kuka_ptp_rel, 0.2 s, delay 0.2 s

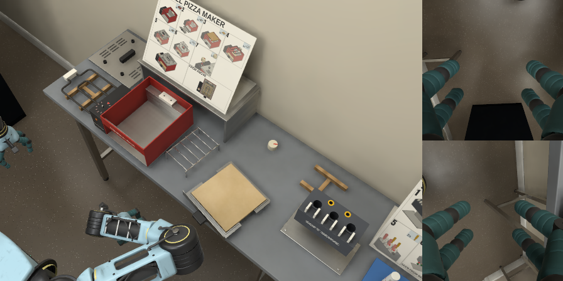R joints 94 44 -127 135 43 -75 128, 375 -164 931, 39 -12 -91, 83 -39 40, 46, tips 18 -31 131, 19 31 131, -19 31 131, -19 -31 131. L joints 44 72 -46 120 78 -96 24, 402 305 1021, 0 0 -100, -95 32 0, 71, tips 18 44 131, 19 -43 131, -19 -43 131, -19 43 131. Torso joints 789. Base. Camera 25 -604 2237, 49 23 -84, 43 -90 1

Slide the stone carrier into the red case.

R: PTP_REL {A1 -2.71, A2 6.14, A3 2.06, A4 -3.18, A5 -5.01, A6 2.46, A7 -5.98}
R: GRIP(46.5)
L: PTP_REL {A1 -0.05, A2 -0.07, A3 -0.07, A4 -0.04, A5 -0.12, A6 0.06, A7 0.02}
L: GRIP(71.1)
SET_torso({t1 0.8})
